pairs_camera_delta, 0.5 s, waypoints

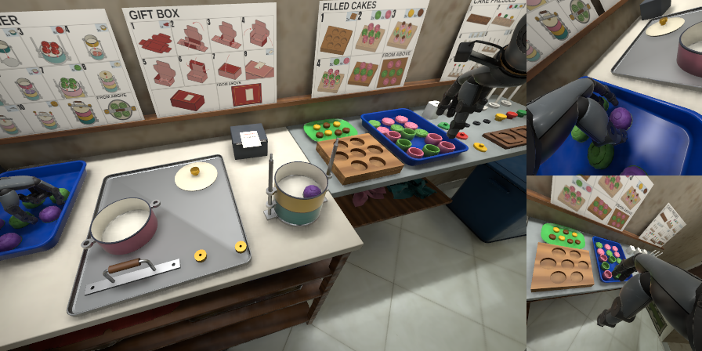R 411 -122 493, 0 72 69, 40 -63 66, 80, tips 17 -1 124, 28 95 125, 6 95 125, -13 40 67. L -589 91 605, 19 77 61, -31 64 -71, 32, tips 17 -13 123, 27 -80 125, 6 -43 75, -13 -40 66. Base. Head -7 43. Camera 511, 0 -73 -69

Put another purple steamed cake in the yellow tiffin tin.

R: position x=+0 y=+0 z=+0 grip=+1 thumb thumb_x=+0 thumb_y=+0 thumb_z=+0 index index_x=+0 index_y=+0 index_z=+0 middle middle_x=+0 middle_y=+0 middle_z=+0 ring ring_x=+0 ring_y=+0 ring_z=+0 | L: position x=+0 y=+6 z=+6 rotation rx=+0.0 ry=-0.1 rz=+0.0 grip=-3 thumb thumb_x=+0 thumb_y=-3 thumb_z=+0 index index_x=+0 index_y=+3 index_z=+0 middle middle_x=+0 middle_y=+0 middle_z=+0 ring ring_x=+0 ring_y=+0 ring_z=-1 | base forward=+0 left=+0 turn_left=+0.0
